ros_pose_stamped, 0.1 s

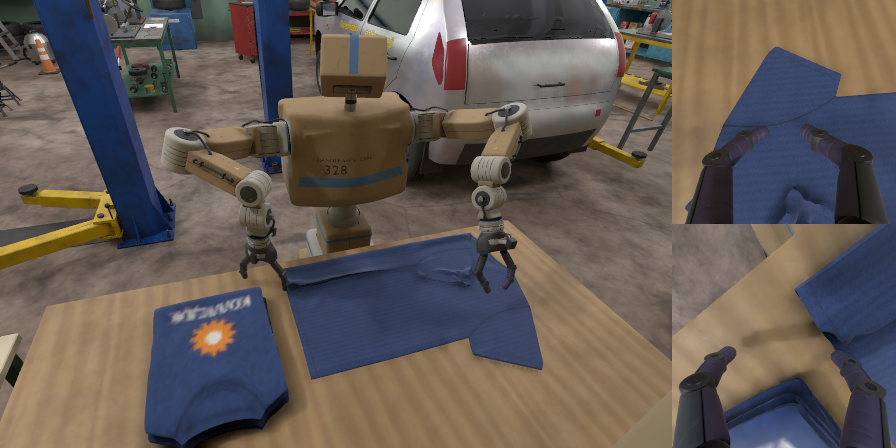R 344 -335 811, -4 1 -100, 57 82 -2, 112, tips 0 -65 147, 0 64 147. L 573 252 871, 53 0 -85, 0 -100 0, 35, tips 0 27 145, 0 -25 145. Base. Camera 1132 -354 1574, -78 22 -59, 26 96 2
right_pose: {position: {x: 0.3435, y: -0.3354, z: 0.8114}, orientation: {x: -0.300, y: -0.954, z: 0.004, w: 0.021}}
right_gripper: {position: 0.1119}
right_thumb: {thumb_x: 0.0000, thumb_y: -0.0647, thumb_z: 0.1466}
right_index: {index_x: 0.0000, index_y: 0.0638, index_z: 0.1470}
left_pose: {position: {x: 0.5733, y: 0.2522, z: 0.8709}, orientation: {x: -0.962, y: -0.001, z: -0.274, w: 0.001}}
left_gripper: {position: 0.0348}
left_thumb: {thumb_x: 0.0000, thumb_y: 0.0267, thumb_z: 0.1452}
left_index: {index_x: 0.0000, index_y: -0.0247, index_z: 0.1455}
base: {forward: 0.0000, left: 0.0000, turn_left: 0.000}

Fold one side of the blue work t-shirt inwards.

right_pose: {position: {x: 0.3435, y: -0.3353, z: 0.8239}, orientation: {x: -0.291, y: -0.956, z: 0.005, w: 0.016}}
right_gripper: {position: 0.0970}
right_thumb: {thumb_x: 0.0000, thumb_y: -0.0577, thumb_z: 0.1466}
right_index: {index_x: 0.0000, index_y: 0.0528, index_z: 0.1470}
left_pose: {position: {x: 0.5755, y: 0.2519, z: 0.8706}, orientation: {x: -0.962, y: -0.001, z: -0.274, w: 0.001}}
left_gripper: {position: 0.0363}
left_thumb: {thumb_x: 0.0000, thumb_y: 0.0287, thumb_z: 0.1462}
left_index: {index_x: 0.0000, index_y: -0.0277, index_z: 0.1465}
base: {forward: 0.0002, left: 0.0000, turn_left: 0.000}
